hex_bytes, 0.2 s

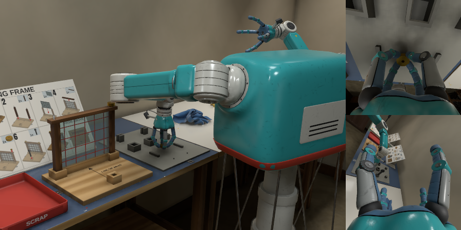R 336 148 1691, -89 7 -46, -46 -7 88, 126, tips 0 -73 123, 72 0 123, 0 72 123, -72 0 123. L -17 572 1432, 0 100 0, -19 0 98, 20, tips 0 16 123, 17 0 123, 0 -18 123, -17 0 123. Base. Camera 599, 1 30 95, 100 -4 0

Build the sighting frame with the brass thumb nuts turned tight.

80080080080080080000080080080080080080080080080080080080084E7CD6528017FE6A1F46800800800800800800800800800800800800800800800
